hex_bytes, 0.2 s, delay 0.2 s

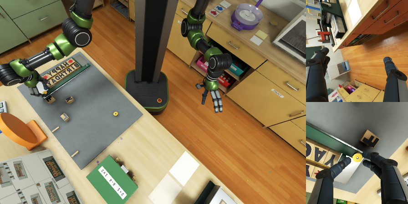R -558 824 411, -1 99 -11, -10 -11 -99, 27, tips 0 -23 146, 12 21 146, -12 21 146. L 381 693 305, 15 62 -77, -11 78 61, 126, tips 0 75 145, 12 -74 147, -12 -74 147. Base. Camera 869, 10 91 41, 99 -10 0

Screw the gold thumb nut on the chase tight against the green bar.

7F28017FC7FF889358C54800800800800800800800800800800800800800800800000800800800800800800800800800800800800
